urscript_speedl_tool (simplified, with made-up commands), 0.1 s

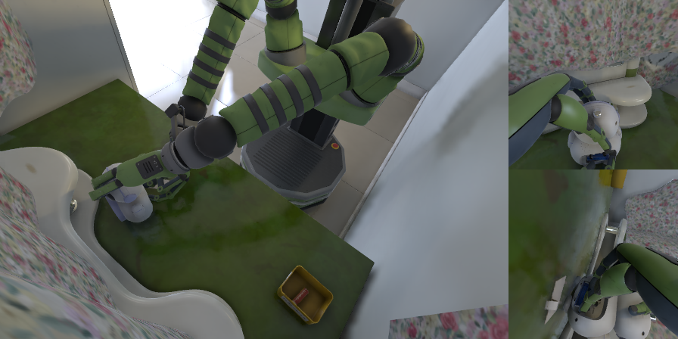R -209 598 323, -72 40 -56, 61 1 -79, 19, tips 17 12 147, 16 57 141, 6 36 67. L -231 506 300, -52 82 24, 68 24 69, 75, tips 19 -1 147, 24 -89 144, 7 -93 143. Camera 644, 9 82 56, 99 -11 0

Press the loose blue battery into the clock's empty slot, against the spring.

right: speedl(in_tool([-0.001, -0.005, 0.003, -0.03, 0.00, 0.01]), a=5)
right: rq_move(240)
right: set_thumb([0.000, 0.000, 0.000])
right: set_index([0.000, 0.000, 0.000])
right: set_middle([-0.001, -0.004, 0.018])
left: speedl(in_tool([0.001, 0.000, 0.001, 0.00, 0.00, 0.00]), a=5)
left: rq_move(126)
left: set_thumb([0.000, 0.000, 0.000])
left: set_index([0.000, 0.000, 0.000])
left: set_middle([0.000, 0.000, 0.000])
